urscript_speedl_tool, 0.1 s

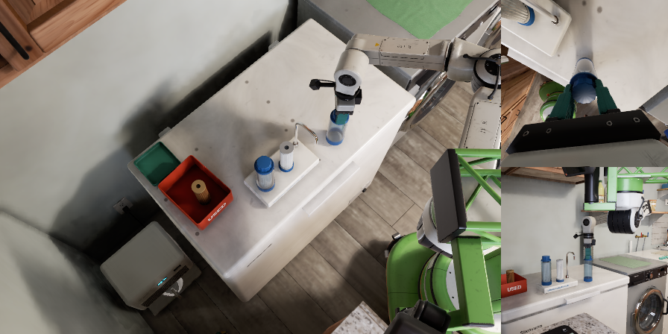R 195 1184 674, 0 100 0, 6 0 100, 40. Base. Camera 2204, -6 92 39, 100 7 0

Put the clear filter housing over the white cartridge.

speedl(in_tool([0.002, -0.006, -0.214, 0.01, 0.00, -0.57]), a=5)
rq_move(172)
set_base([0.000, 0.000, 0.00])
